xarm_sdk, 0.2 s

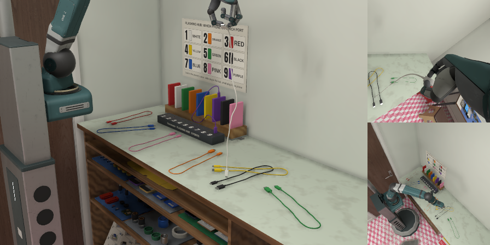R 402 -509 561, 2 -3 -100, 54 -84 3, 4, tips 18 33 106, 18 60 109, 6 45 63. Base. Camera -550 -1573 732, 56 76 -32, 80 -60 -1
arm.set_servo_cartesian([401.9, -509.3, 561.1, 178.0, 0.1, 32.6])
arm.set_gripper_position(39)
arm.move_thumb(18.5, 33.0, 106.2)
arm.move_index(18.1, 59.7, 108.9)
arm.move_middle(6.1, 45.2, 62.9)
base.move(0.0, 0.0, 0.0)

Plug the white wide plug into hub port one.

arm.set_servo_cartesian([401.9, -509.2, 561.2, 178.0, 0.1, 32.6])
arm.set_gripper_position(0)
arm.move_thumb(18.5, 37.0, 104.1)
arm.move_index(19.0, 54.6, 106.6)
arm.move_middle(6.1, 45.2, 62.8)
